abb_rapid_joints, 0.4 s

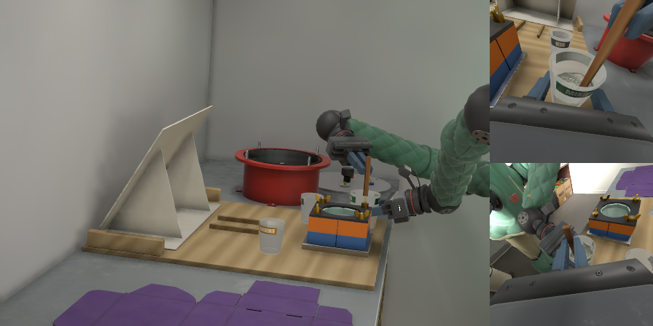R joints 26 78 -10 105 -29 92 -71, 588 -484 152, -18 91 -37, 98 19 1, 11. L joints 117 -15 -112 106 31 -72 -60, 599 -449 51, 82 -47 -32, -50 -86 0, 67. Torso joints 459. Base. Camera 1301 1446 576, -20 -96 -21, -98 19 7
T_ROB_R: MoveAbsJ [26.2,78.2,-9.7,104.5,-29.3,91.5,-70.9], vmax, fine, tool0;
T_ROB_R: g_MoveTo 10.7;
T_ROB_L: MoveAbsJ [116.6,-15.1,-111.9,106.1,30.9,-72.0,-60.4], vmax, fine, tool0;
T_ROB_L: g_MoveTo 67.5;
Set_torso [458.5];
Set_base [0.0,0.0,0.0];

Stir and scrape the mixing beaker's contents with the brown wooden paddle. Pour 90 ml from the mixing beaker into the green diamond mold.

T_ROB_R: MoveAbsJ [29.7,75.3,-11.8,106.7,-31.5,89.6,-67.3], vmax, fine, tool0;
T_ROB_R: g_MoveTo 0.2;
T_ROB_L: MoveAbsJ [116.5,-15.1,-111.9,106.0,30.9,-71.9,-60.4], vmax, fine, tool0;
T_ROB_L: g_MoveTo 64.0;
